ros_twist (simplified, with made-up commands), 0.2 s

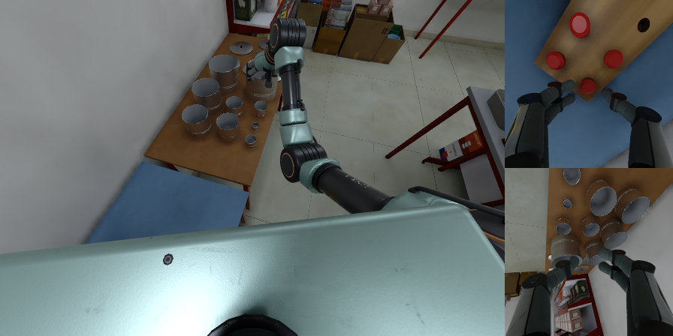R 711 -92 450, 54 21 -81, -5 97 22, 28, tips 0 -23 146, 12 22 147, -12 22 147. L 131 551 63, 0 0 -100, -19 98 0, 40, tips 0 29 145, 12 -28 147, -12 -28 146. Base. Camera 116 -4 866, 45 -5 -89, -11 -99 0

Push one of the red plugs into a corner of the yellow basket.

right_twist: {linear: {x: 0.000, y: 0.000, z: 0.000}, angular: {x: 0.00, y: 0.00, z: 0.00}}
right_gripper: {position: 0.028}
right_thumb: {thumb_x: 0.000, thumb_y: 0.000, thumb_z: 0.000}
right_index: {index_x: 0.000, index_y: 0.000, index_z: 0.000}
right_middle: {middle_x: 0.000, middle_y: 0.000, middle_z: 0.000}
left_twist: {linear: {x: 0.001, y: 0.000, z: -0.065}, angular: {x: 0.00, y: 0.00, z: 0.00}}
left_gripper: {position: 0.029}
left_thumb: {thumb_x: 0.000, thumb_y: -0.040, thumb_z: 0.000}
left_index: {index_x: 0.000, index_y: 0.040, index_z: 0.000}
left_middle: {middle_x: 0.000, middle_y: 0.040, middle_z: 0.000}
cmd_vel: {linear: {x: 0.000, y: 0.000}, angular: {z: 0.00}}
